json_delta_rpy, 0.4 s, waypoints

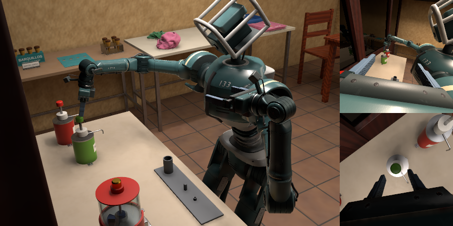R 549 -442 1058, 26 -9 -96, -33 -94 0, 60. L 243 216 1300, 24 -97 -7, -97 -23 -8, 110. Base. Camera 847 1059 1751, -40 -80 -44, -88 47 -5

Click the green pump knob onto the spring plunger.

{"right": {"position": {"x": -40.2, "y": 13.7, "z": 56.8}, "rotation": {"roll": 0.0, "pitch": 0.1, "yaw": 0.0}}, "left": {"position": {"x": 0.0, "y": 0.0, "z": -0.2}}}
